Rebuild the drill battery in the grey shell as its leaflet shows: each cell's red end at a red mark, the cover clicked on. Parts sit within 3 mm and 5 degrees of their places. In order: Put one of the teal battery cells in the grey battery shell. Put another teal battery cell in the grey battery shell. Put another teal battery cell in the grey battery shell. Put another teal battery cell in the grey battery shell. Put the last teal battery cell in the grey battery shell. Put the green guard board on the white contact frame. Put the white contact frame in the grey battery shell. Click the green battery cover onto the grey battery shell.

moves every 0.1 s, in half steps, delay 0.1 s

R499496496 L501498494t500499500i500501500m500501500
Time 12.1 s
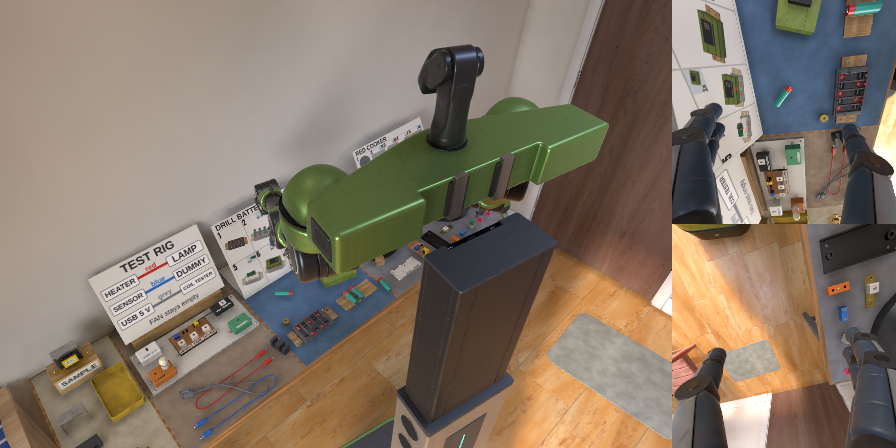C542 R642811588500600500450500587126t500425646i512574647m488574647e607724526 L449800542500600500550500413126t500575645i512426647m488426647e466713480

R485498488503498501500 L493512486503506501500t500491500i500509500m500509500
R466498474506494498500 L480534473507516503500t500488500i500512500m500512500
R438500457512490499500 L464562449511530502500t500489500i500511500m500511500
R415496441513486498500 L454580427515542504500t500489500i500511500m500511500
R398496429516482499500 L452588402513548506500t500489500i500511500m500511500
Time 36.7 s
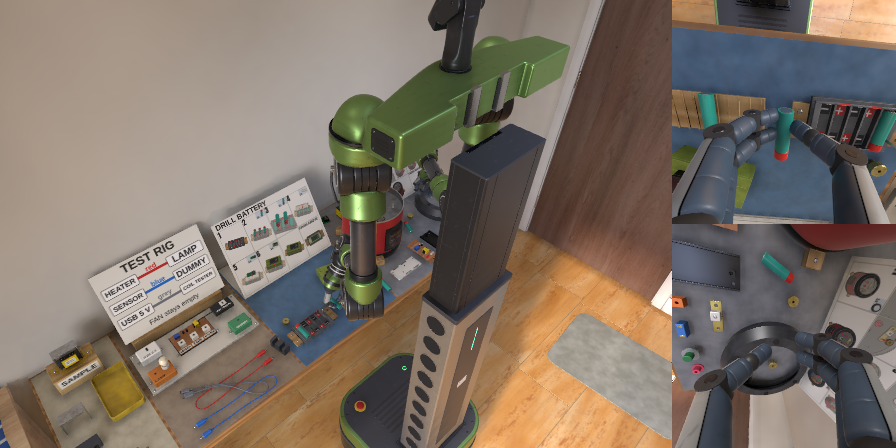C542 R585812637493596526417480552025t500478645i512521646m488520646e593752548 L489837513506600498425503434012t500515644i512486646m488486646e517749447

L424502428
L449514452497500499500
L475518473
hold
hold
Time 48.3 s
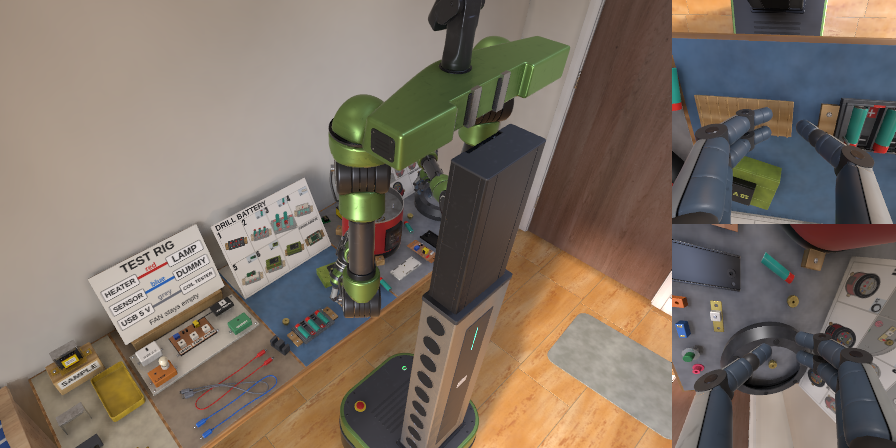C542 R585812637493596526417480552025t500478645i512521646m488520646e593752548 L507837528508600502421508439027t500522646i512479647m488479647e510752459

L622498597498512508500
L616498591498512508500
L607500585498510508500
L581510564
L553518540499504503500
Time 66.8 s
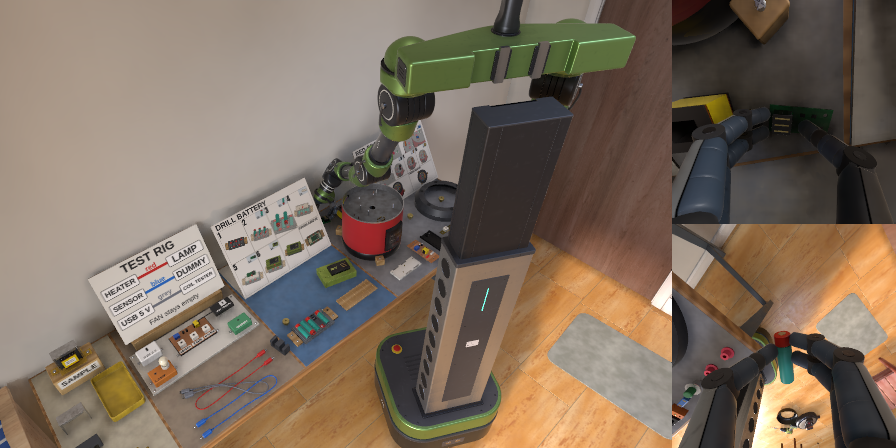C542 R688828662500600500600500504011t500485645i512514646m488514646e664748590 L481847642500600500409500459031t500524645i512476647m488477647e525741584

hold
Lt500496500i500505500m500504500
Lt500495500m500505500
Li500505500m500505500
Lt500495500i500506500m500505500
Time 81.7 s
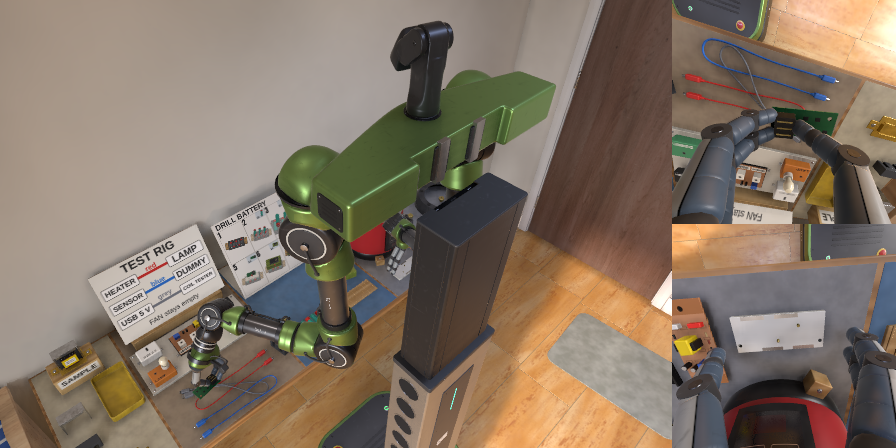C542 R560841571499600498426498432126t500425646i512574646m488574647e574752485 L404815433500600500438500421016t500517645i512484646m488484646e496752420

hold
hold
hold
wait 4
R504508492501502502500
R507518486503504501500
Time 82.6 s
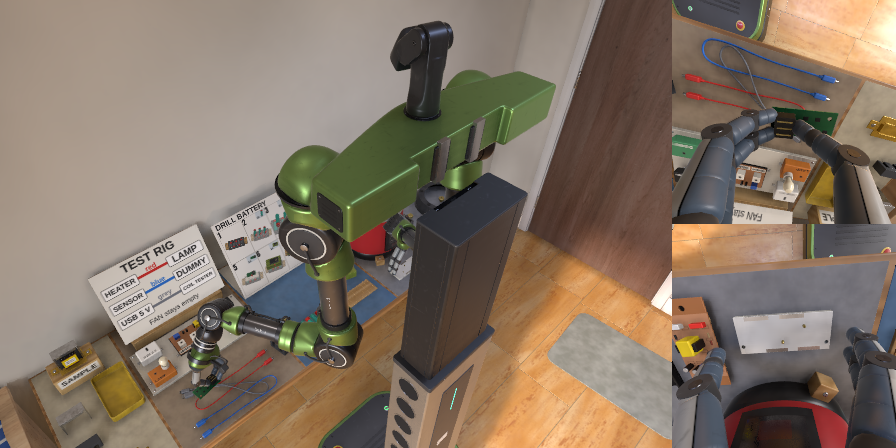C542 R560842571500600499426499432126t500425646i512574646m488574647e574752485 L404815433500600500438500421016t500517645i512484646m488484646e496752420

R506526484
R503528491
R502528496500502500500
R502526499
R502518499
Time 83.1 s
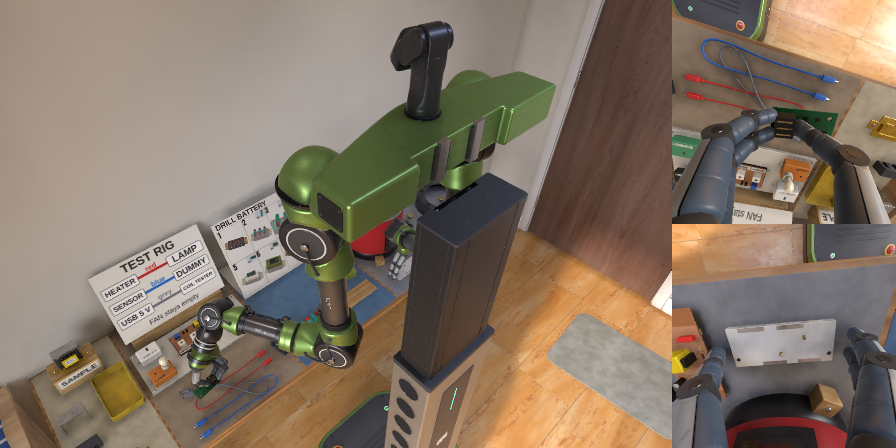C542 R560847569499600500425500434126t500425646i512574646m488574647e574752486 L404815433500600500438500421016t500517645i512484646m488484646e496752420

hold
hold
Rt500505500i500495500m500495500
Rt500506500i500494500
Ri500494500m500495500
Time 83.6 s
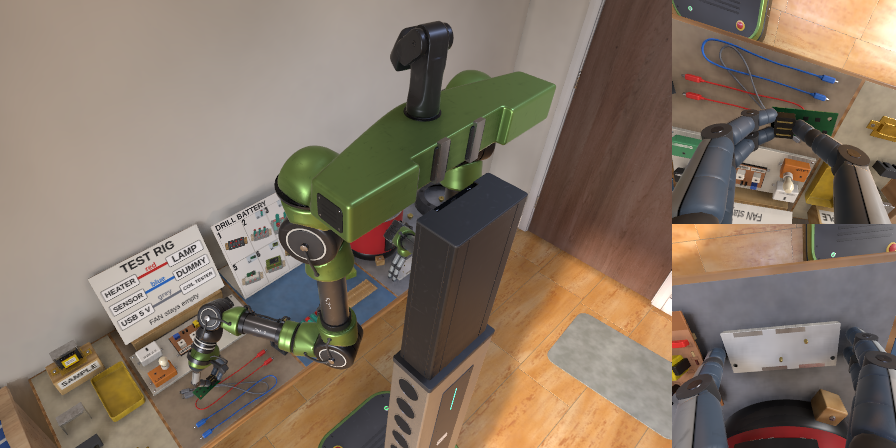C542 R560849569500600500425500434126t500426645i512572646m488572646e574752487 L404815433500600500438500421016t500517645i512484646m488484646e496752420

Rt500506500i500494500m500494500
Rt500506501i500493501m500494501
Rt500506501i500493501m500494501
Rt500501501i500498501m500493501
Ri500498501
Rt500507502i500494502m500495502
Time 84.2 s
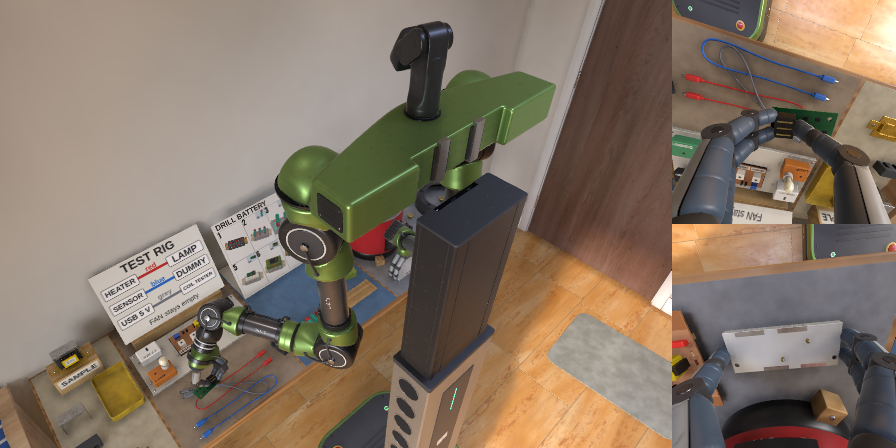C542 R560849569499600500425499434120t500430645i512567646m488567646e574752487 L404815433500600500438500421016t500517645i512484646m488484646e496752420

Rt500518504i500487503m500490503
Rt500527503i500480503m500483503
Rt500527503i500478503m500480503
R501504497
Rm500479503
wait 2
R497478495 Lt500483494i500517493m500518492
R488456489
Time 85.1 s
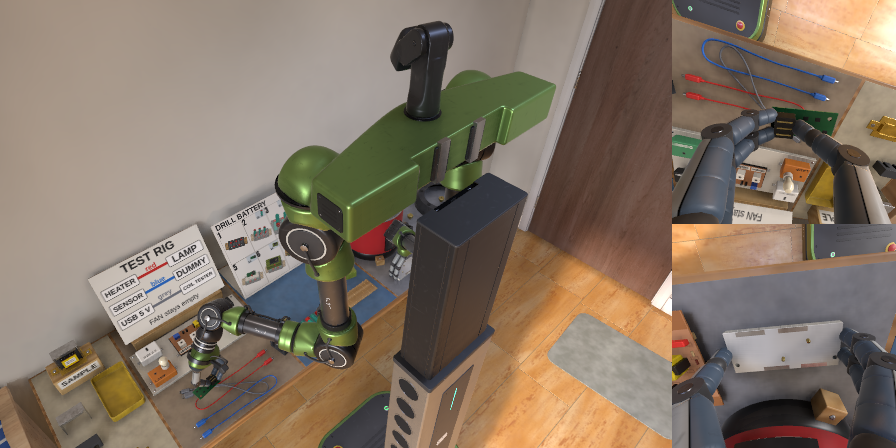C542 R560848569499600500425499434116t500433645i512566646m488566646e574752486 L404815433500600500438500421017t500517645i512484646m488484646e496752420

R458448465
R425460442
R401478419
R390486414 Lt500481492m500516493
R388490411
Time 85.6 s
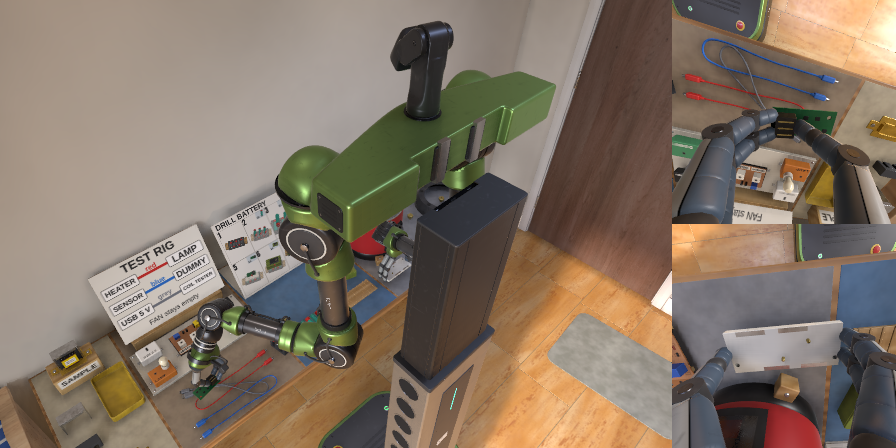C542 R544840557500600501425500434116t500433645i512566646m488566646e580751483 L404815433500600500438500421017t500518645i512485646m488485645e496752420

R385490413
R384490411
R385490410
R384488409
R384488409
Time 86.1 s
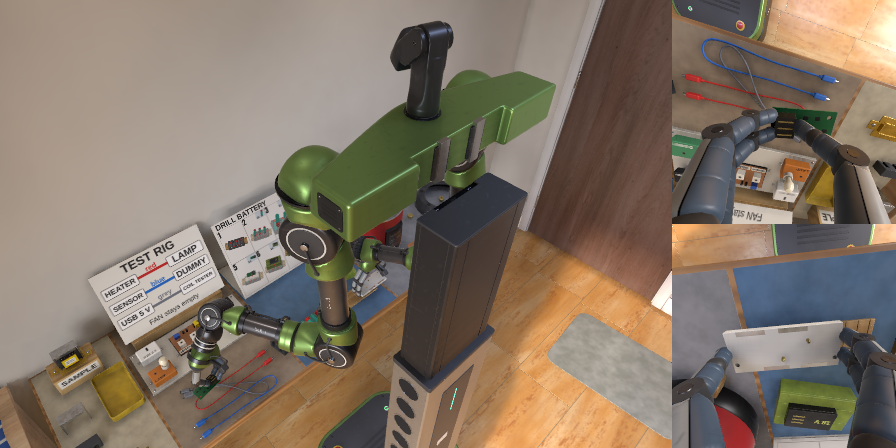C542 R519838539500600501425501434116t500433645i512566646m488566646e578752491 L404815433500600500438500421017t500518645i512485646m488485645e496752420

R383488410
R383490410
R384490411
R385488410
R387488412
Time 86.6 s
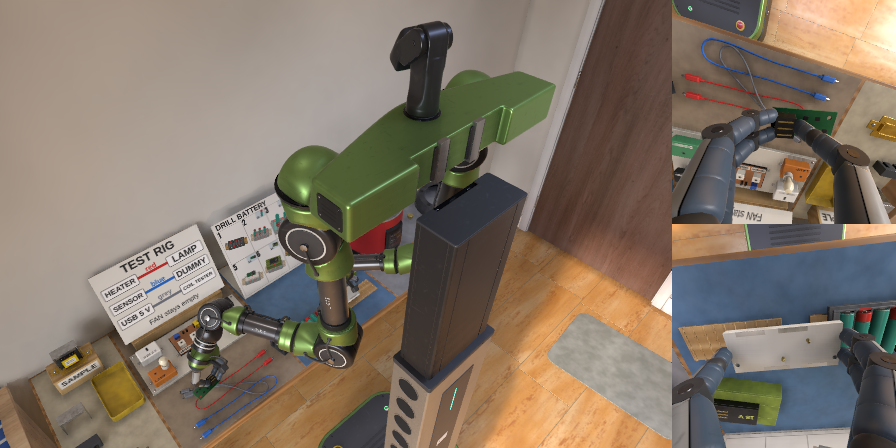C542 R494836520500600501425501434116t500433645i512566646m488566646e561752496 L404815433500600500438500421017t500518645i512485646m488485645e496752420

R392488416
R406492428
R428498442
R454510463
R477520479
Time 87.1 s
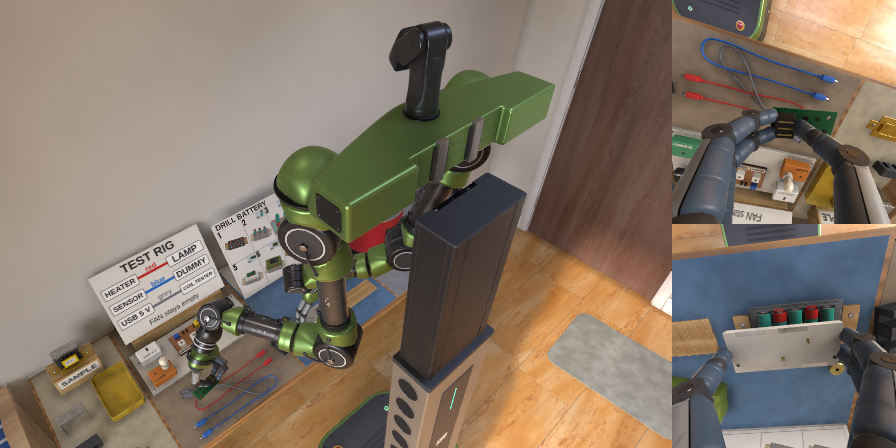C542 R474836505500600501425500434116t500433645i512566646m488566646e541747494 L404815433500600500438500421017t500518645i512485646m488485645e497752419

R493518493
hold
hold
hold
hold
hold
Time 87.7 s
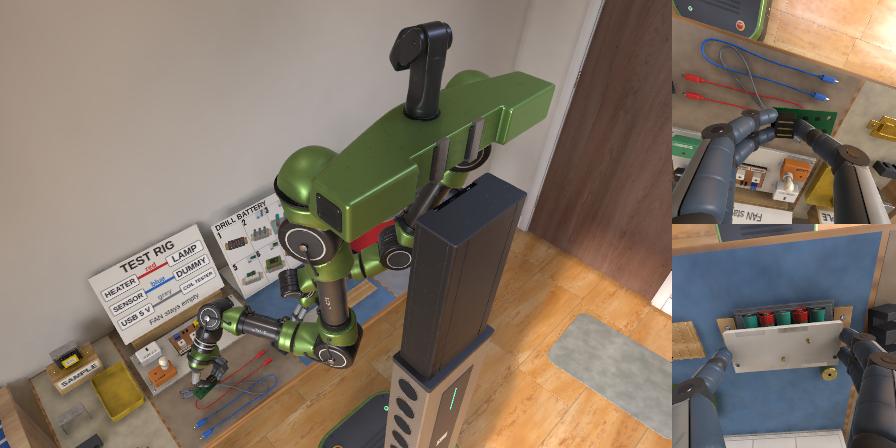C542 R473838504499600500425500434116t500433645i512566646m488566646e539747494 L404815433500600500438500421017t500518645i512485646m488485645e497752419

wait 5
R503502498
R502506496
R502510496 Li500516494m500515494
R501512497
R502512499
R502510499
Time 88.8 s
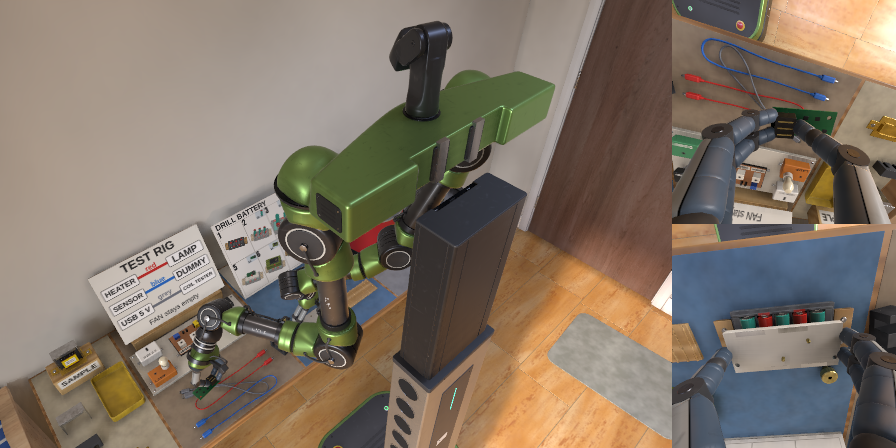C542 R473840504499600500425500434116t500433645i512566646m488566646e537746494 L404815433500600500438500421017t500518645i512485646m488485645e497752419

R503510501
R503508501
hold
R503502501
hold
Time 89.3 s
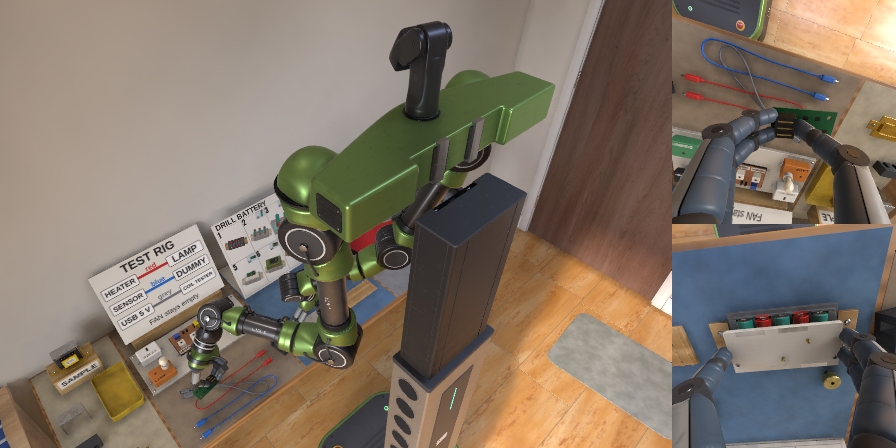C542 R473842504499600500425500434116t500433645i512566646m488566646e536746494 L404815433500600500438500421017t500518645i512485646m488485645e497752420

hold
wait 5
R502504499
R502510499t500519503i500484503m500484503
R502510499t500506501i500495501m500495501
Rt500499500i500501500m500501500
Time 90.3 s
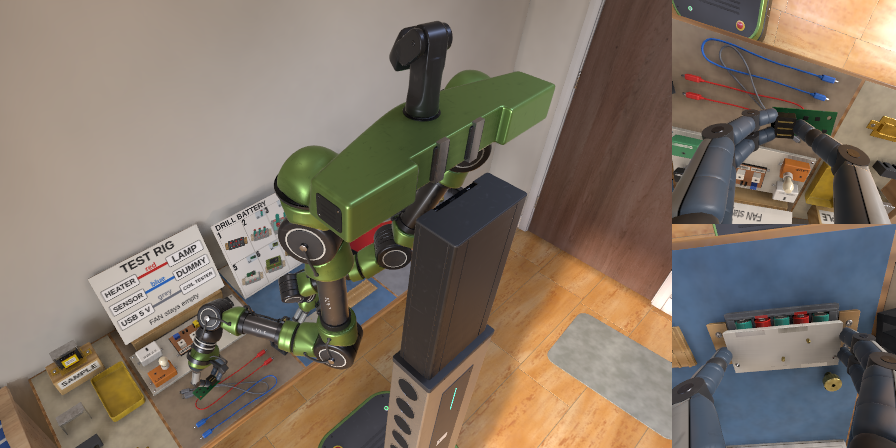C542 R473843504499600500425500434117t500433645i512567646m488567646e535745494 L404815433500600500438500421017t500518645i512485646m488485645e497752420

Rt500498500i500502500m500502500
Rt500497500i500503500m500503500
Rt500497500i500504500m500504500
Rt500497500
Rt500498501
Ri500500501
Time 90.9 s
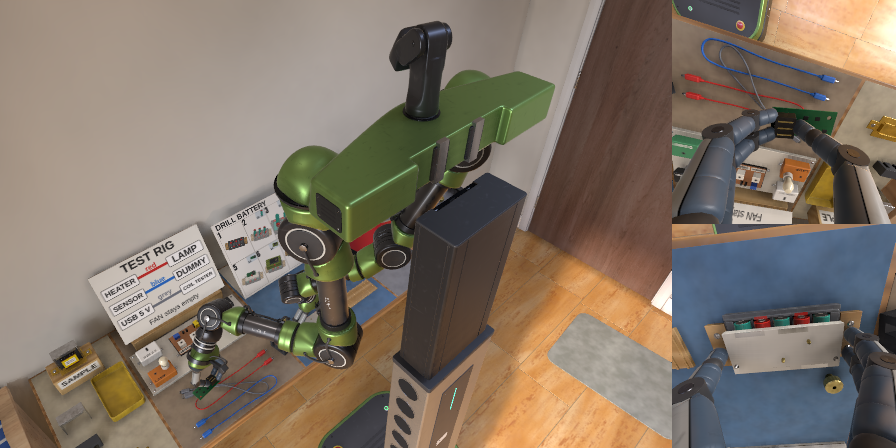C542 R473844504499600500425500434126t500427645i512572646m488572646e535745494 L404815433500600500438500421017t500518645i512485646m488485645e497752419

hold
Lt500480491
hold
hold
R506476501498498501500 L522504519500502500500
R514456500498490501500t500504500i500496500m500494501 L545508542
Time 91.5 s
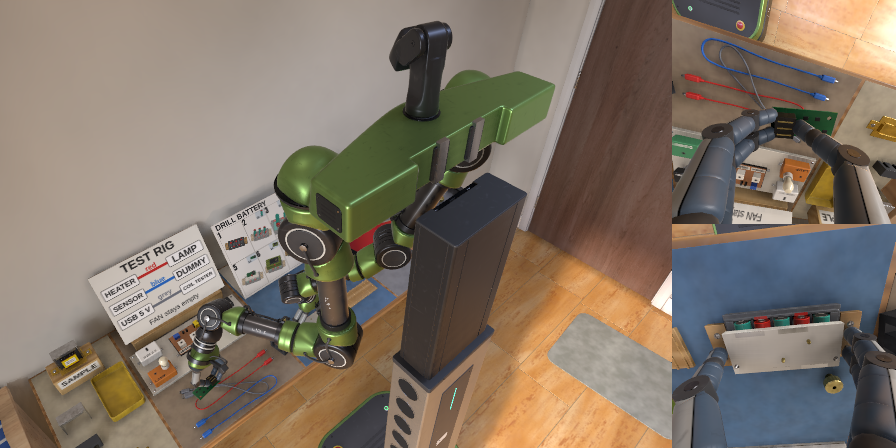C542 R473844503499600500425500434126t500427646i512572647m488572646e536745494 L404815433500600500438500421016t500518645i512484646m488484646e497752419

R547452502500464500500t500512500i500488500m500487501 L571514571500504500500
R586462503500436500500m500487501 L589518587502506499500
R619476505502412499500t500510500i500490500m500489500 L600522600502508499500
R631484507501400502500t500510499i500489499m500489499 L607524604502508499500
R637490508503396501500t500511500i500489500m500489500 L607524607502506499500
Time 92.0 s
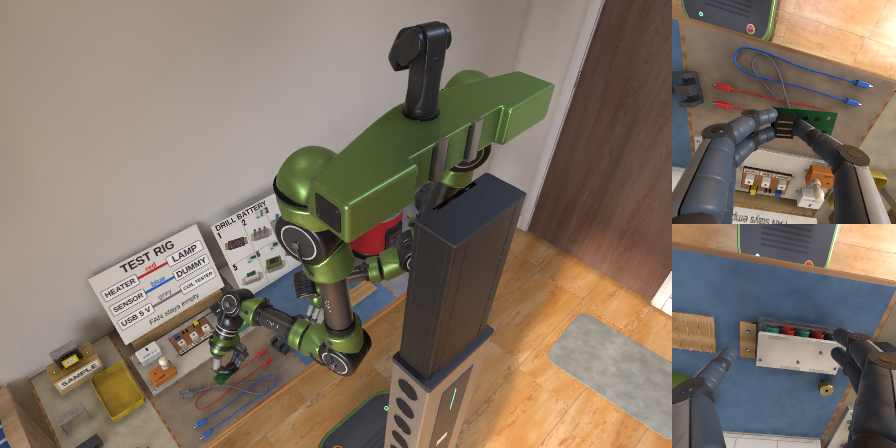C542 R487836504500600499455499410101t500440646i512559647m488558647e565752495 L420819450500600500435500424016t500518645i512484646m488484646e501751412

R634492507501396502500t500511500i500489500m500488500 L606524605502506496500
R627494507502402499500t500512500i500488500m500488500 L604524606502506496500
R614494506500410500500t500511500i500488500m500488500 L604526606502508496500
R592494504501428502500t500511500i500488500m500489500 L605526608502508496500
R567496504501448502500t500505500i500495500m500495500 L605526608502508496500
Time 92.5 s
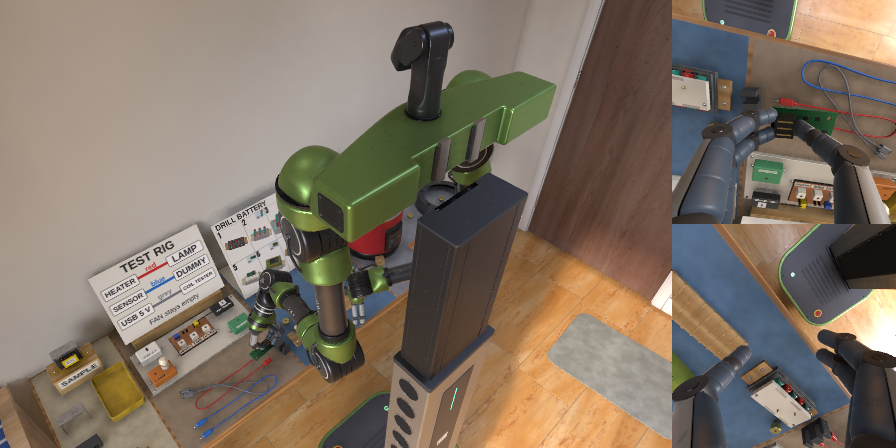C542 R516834505500600500532500405063t500459646i512539647m488539647e601747499 L446825475501600500431501428016t500518645i512484646m488484646e492751411

R539498501501470502500t500505500i500495500m500495500 L605524608502506496500
Ri500498500m500498500 L604524606502506496500
Rt500510498i500492499m500492499 L601524606502506496500
Rt500503499i500497499m500497499 L599524602502506496500
Rt500501500i500499500m500501500 L586522590502506496500
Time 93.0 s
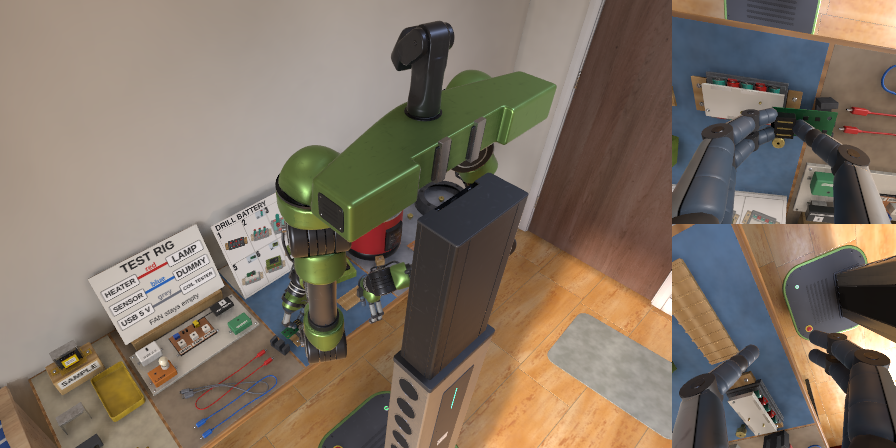C542 R521834506500600500545500411048t500467645i512533646m488532646e608744500 L466830496501600501428502431016t500518645i512484646m488484646e487752427

Rt500497501m500503501 L569520572
L543524543
Ri500501500 L524528522
L509522506501502497500
hold
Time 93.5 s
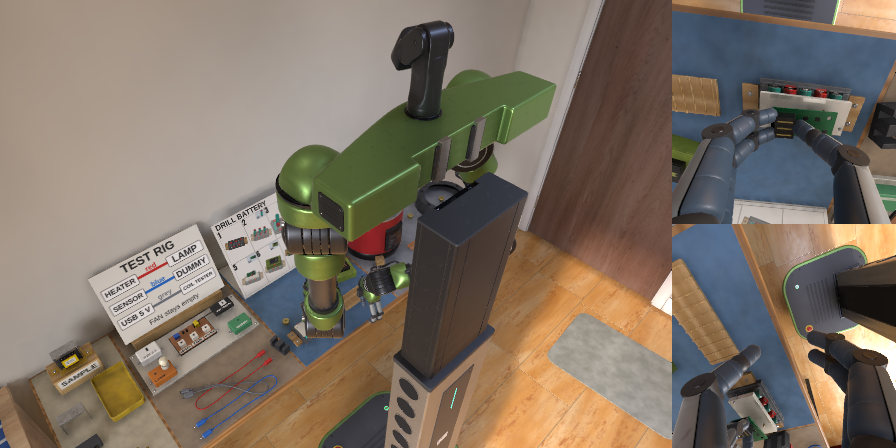C542 R521834506500600500544500410052t500465646i512533647m488534647e608744500 L478836508502600501426503433016t500518645i512484646m488484646e488751438

hold
hold
L501500497
hold
hold
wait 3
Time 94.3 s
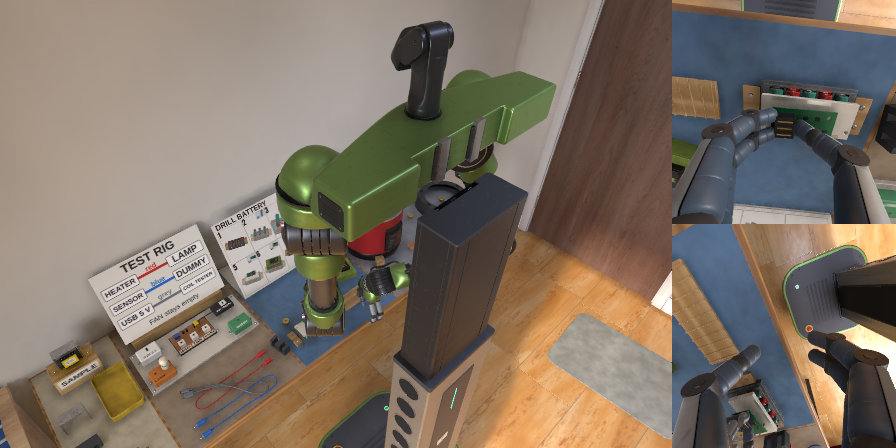C542 R521834506500600500544500410052t500465646i512534646m488534647e608744500 L478837508503600501426503433016t500518645i512484646m488484646e488751438

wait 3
R499500496
hold
Li500517493m500514495
hold
hold
L499498496498502501500
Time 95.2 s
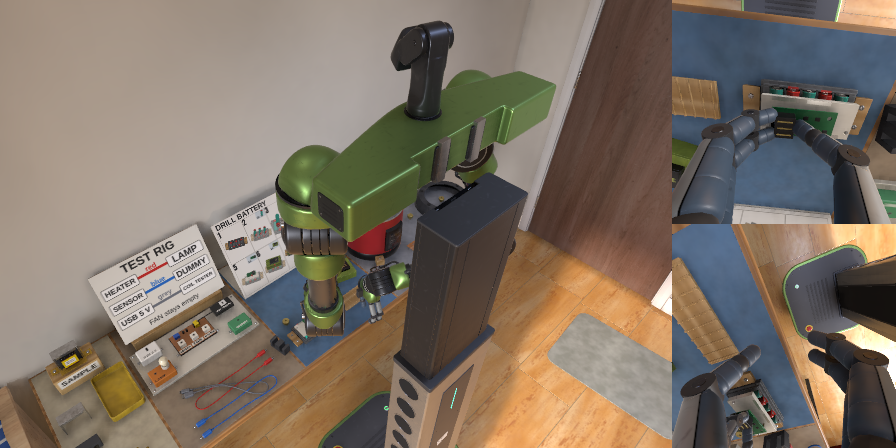C542 R521834505500600500544500410052t500465646i512534646m488534647e608745500 L478837508503600501426503433016t500517645i512484646m488484646e488751438

L498500494495504503500
L498504494
L499508496
L501510497
L501510497
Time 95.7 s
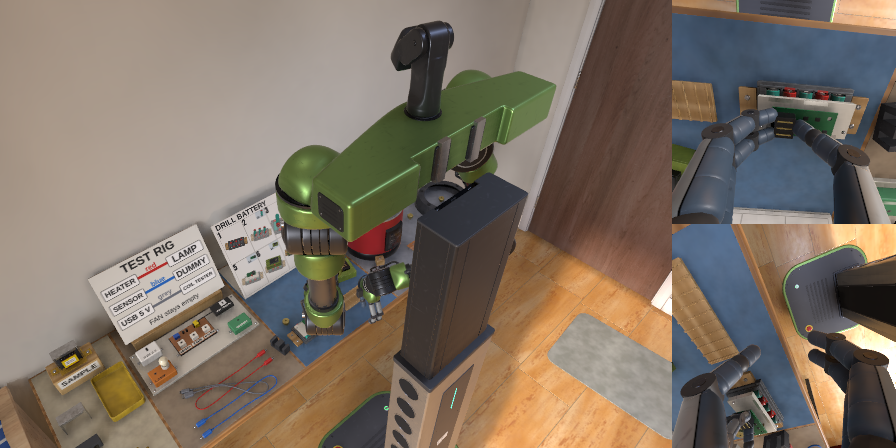C542 R521834505500600500544500410052t500465646i512534646m488534647e608745500 L478838508502600499424501434016t500517645i512484646m488484646e488751439

L502510499
L502510499
hold
L499504498
L499500498
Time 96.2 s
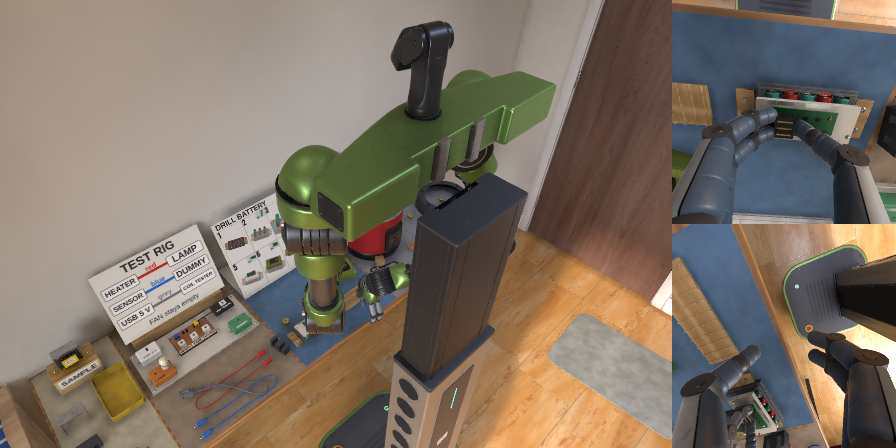C542 R521834505500600500544500410052t500465646i512534646m488534647e608745500 L478840507502600499424501434016t500517645i512484646m488484646e488751440

hold
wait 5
Lt500490497i500509497m500508498
Lt500501500i500501500m500501500
Lt500502500i500499500m500499500
Lt500502500i500497500m500497500
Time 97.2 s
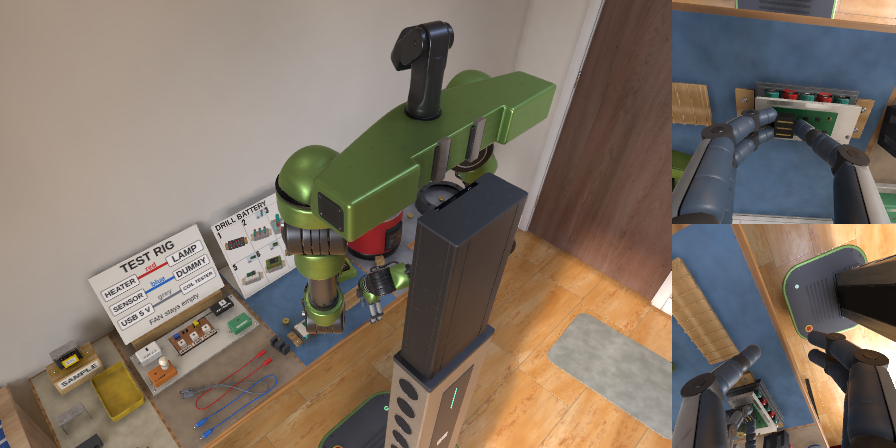C542 R521834505500600500544500410052t500465646i512534646m488534647e608745500 L478840508502600499424501434019t500519645i512484647m488483647e488751440

Lt500502500
hold
Li500497500m500498500
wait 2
Lt500501500m500499500
hold
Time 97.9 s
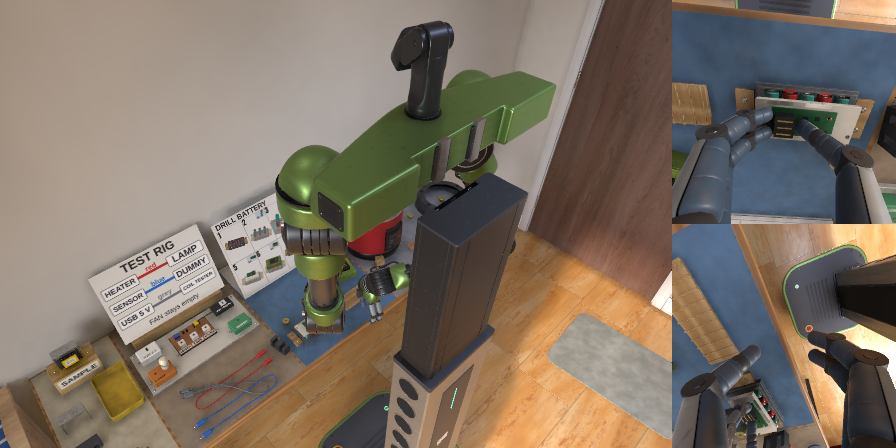C542 R521834505500600500544500410052t500465646i512534646m488534647e608745500 L478840507502600499424501434027t500523645i512479647m488479647e488751440

Lm500499500
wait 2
R489496527 L496472493
R475494557 L485448484
R458492593499502498500 L453446454
R446492615 L419466424
R439490632 L394484402501500502500
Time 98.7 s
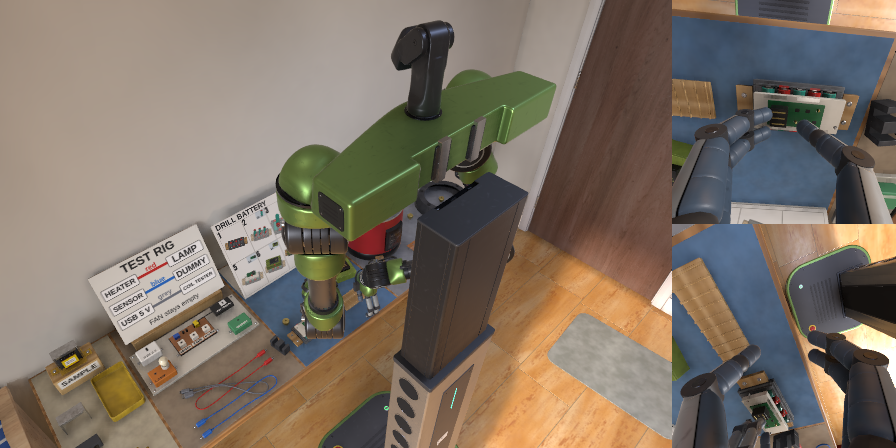C542 R516833516500600499544499410052t500465646i512534646m488534647e602747490 L473833504502600499424501435027t500523645i512479647m488478647e487752431

R435488641 L386492396
R436488646500500500500 L384494394
R439488646 L384494394501500504500
R440488641 L389494398
R446490629 L398494404
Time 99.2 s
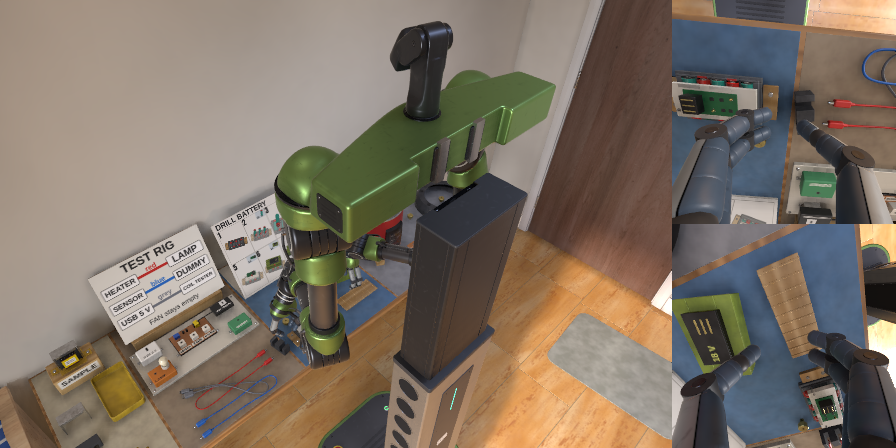C542 R503831547501600497544497410052t500465646i512534646m488534647e578752490 L448831482502600500424502435027t500523645i512479647m488478647e491752414

R459502597 L416494421
R473514564 L438496438
R487516530 L464496464
L483498482
L497498495499500503500
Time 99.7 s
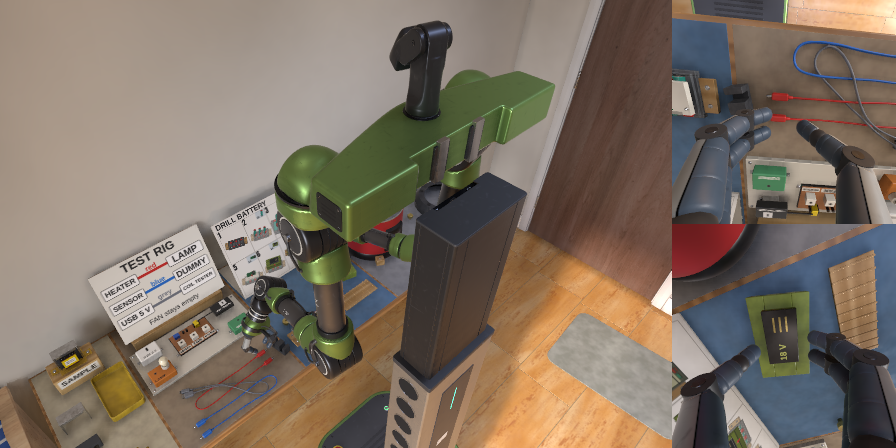C542 R495833564501600498544498410052t500465646i512534646m488534647e567752498 L433830468501600500424501434027t500523645i512479647m488478647e495751412

hold
L502500499
hold
hold
hold
hold
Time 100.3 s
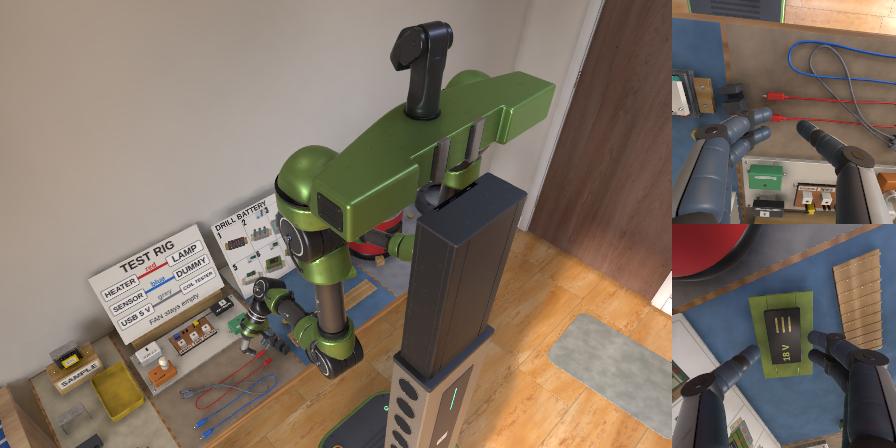C542 R495833564501600498544498410052t500465646i512534646m488534647e567752498 L432830468500600500424500434027t500523645i512479647m488478647e495751412

R501516497
R501534497
R501544497
R501538497
R501524497
